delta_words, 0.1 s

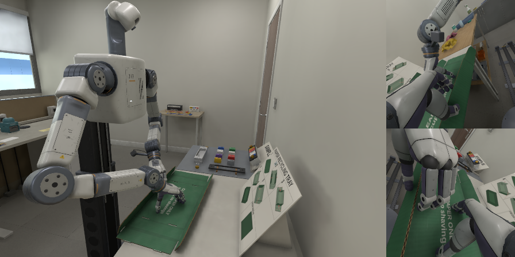R -93 573 778, 3 100 1, 72 -3 70, 96, tips 16 -12 122, 21 106 124, 4 107 125, -13 107 122, -28 104 103. L -172 537 852, 8 97 -24, -32 26 91, 40, tips 15 -19 124, 21 -74 125, 4 -74 126, -12 -75 122, -27 -77 109. Base. Camera 588, 1 26 97, 100 -3 0

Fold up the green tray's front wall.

R left 5 down 17 near 5 tipnear 1 ccw 1 tipleft 2 close 8t496504501i501501500m502488503r500500500l500501499 L left 6 up 4 away 1 tipnear 1 cw 3 tipright 1 close 8t499493499i499504499m500503499r500502500l500503500 B500500500
